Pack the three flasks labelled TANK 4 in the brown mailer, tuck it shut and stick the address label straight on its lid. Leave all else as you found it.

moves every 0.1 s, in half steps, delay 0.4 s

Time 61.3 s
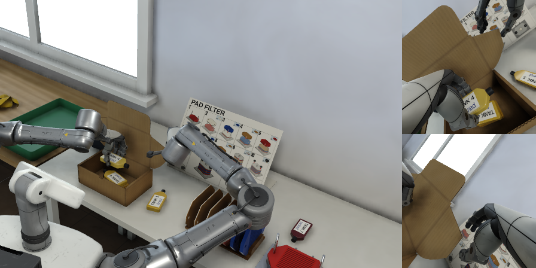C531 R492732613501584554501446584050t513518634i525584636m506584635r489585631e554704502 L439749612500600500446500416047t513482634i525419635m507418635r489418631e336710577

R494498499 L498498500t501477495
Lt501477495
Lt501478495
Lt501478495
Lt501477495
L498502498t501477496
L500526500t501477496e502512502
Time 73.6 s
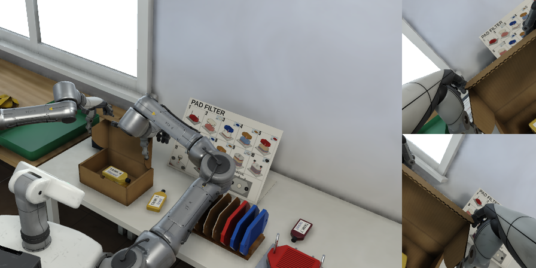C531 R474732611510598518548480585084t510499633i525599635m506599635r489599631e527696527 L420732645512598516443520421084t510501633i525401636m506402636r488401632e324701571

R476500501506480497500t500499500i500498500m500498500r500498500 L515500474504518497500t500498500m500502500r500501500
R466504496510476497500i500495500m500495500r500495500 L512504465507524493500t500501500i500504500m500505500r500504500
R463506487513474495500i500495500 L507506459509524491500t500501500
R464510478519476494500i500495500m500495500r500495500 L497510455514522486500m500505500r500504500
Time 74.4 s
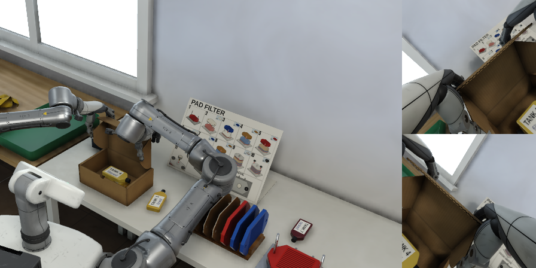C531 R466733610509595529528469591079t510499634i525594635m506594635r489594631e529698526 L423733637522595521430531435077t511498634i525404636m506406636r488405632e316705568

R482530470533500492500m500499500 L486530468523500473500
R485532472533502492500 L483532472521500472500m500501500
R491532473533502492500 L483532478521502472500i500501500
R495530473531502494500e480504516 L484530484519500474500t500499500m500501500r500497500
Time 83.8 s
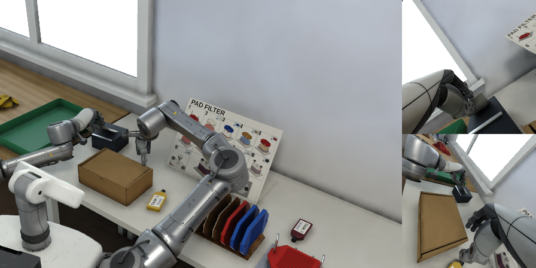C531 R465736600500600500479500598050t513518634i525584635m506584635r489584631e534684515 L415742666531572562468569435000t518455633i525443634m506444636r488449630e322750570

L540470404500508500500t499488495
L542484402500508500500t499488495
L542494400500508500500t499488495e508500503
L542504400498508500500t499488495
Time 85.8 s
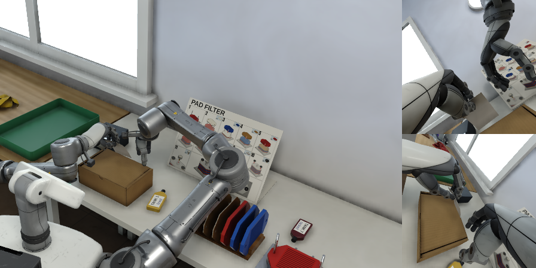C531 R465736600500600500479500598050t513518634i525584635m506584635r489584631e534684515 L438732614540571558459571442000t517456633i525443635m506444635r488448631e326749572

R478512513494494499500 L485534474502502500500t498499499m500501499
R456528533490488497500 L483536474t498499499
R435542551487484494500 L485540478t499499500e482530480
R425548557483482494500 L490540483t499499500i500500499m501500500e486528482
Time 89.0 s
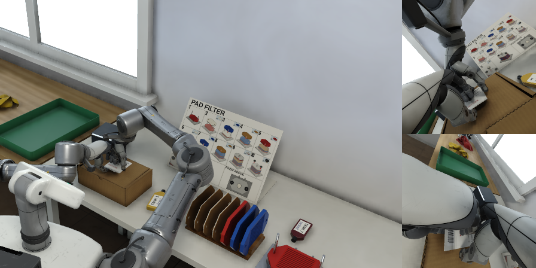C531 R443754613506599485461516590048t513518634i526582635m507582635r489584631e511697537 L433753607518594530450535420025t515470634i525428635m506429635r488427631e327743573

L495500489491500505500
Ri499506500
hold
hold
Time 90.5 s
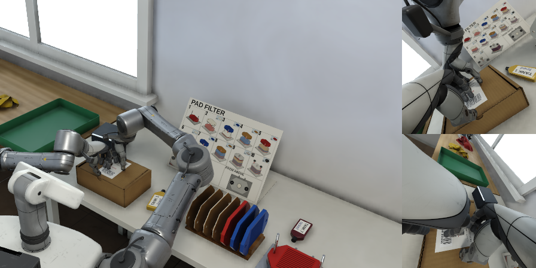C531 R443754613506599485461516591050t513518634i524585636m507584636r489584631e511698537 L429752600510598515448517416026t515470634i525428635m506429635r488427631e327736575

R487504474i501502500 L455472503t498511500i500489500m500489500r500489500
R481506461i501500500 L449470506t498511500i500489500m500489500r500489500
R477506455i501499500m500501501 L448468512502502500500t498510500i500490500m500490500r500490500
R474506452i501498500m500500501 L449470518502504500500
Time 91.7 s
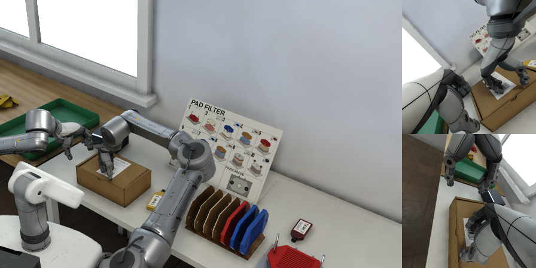C531 R433752596507599485462517591050t513518634i525584636m507585636r489584631e512690533 L404738611513598517442521421068t512491634i525406635m506407635r488406631e302725561

R591458449519520506500 L464476530502508498500
R586462452517520506500 L469480526502506498500
R576464455516518504500 L473484521502504498500
R559472465512514503500e543484441 L480488514
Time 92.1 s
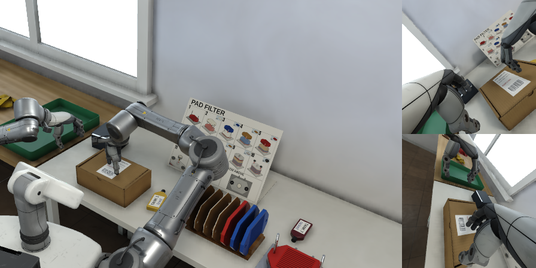C531 R446739589503600495471506596065t512510634i525592636m507592636r489592631e525680521 L396733619515597518438524425068t512491634i525406635m506406635r488406631e297722556

R541482477508510501500 L487490508502502500500
R522490487504506500500 L493494505
hold
hold
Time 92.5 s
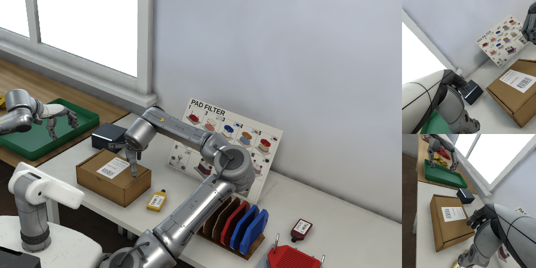C531 R461732581499600507484493598069t512509634i525593636m507593636r489594631e539676505 L390729624517597519436525428068t512491634i525406635m506407635r488406631e295721554

hold
hold
hold
L500496496
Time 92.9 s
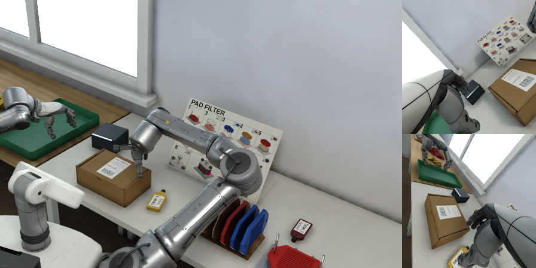C531 R464731579499600509486491599069t512509634i525593636m507593636r489594631e541675502 L389729625517597519435526428068t512491634i525406635m506407635r488406631e294721554

L501496494
hold
hold
hold
hold
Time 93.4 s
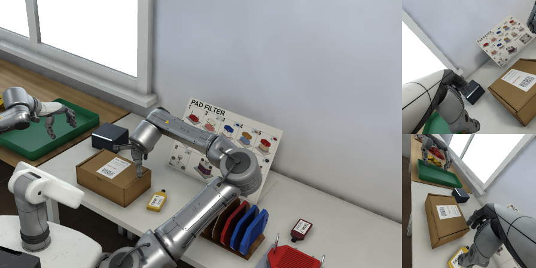C531 R464731579499600509486491599069t512509634i525593636m507593636r489594631e541675502 L389728625517597519435526428068t512491634i525406635m506407635r488406631e294720554

hold
hold
hold
hold
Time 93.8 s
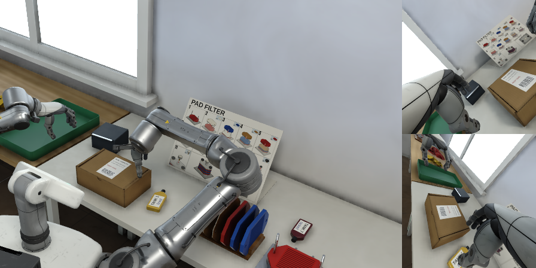C531 R464731579499600509486491599069t512509634i525593636m507593636r489594631e541675502 L389728625517597519435526428068t512491634i525406635m506407635r488406631e294720554

hold
hold
hold
hold
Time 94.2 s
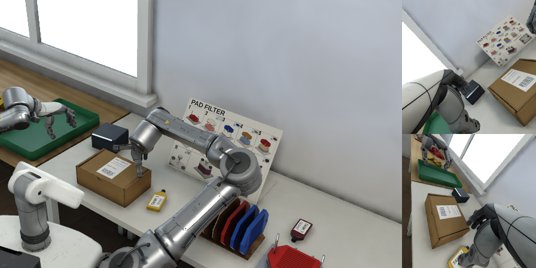C531 R464731579499600509486491599069t512509634i525593636m507593636r489594631e541675502 L389728625517597519435526428068t512491634i525406635m506407635r488406631e294720554

done
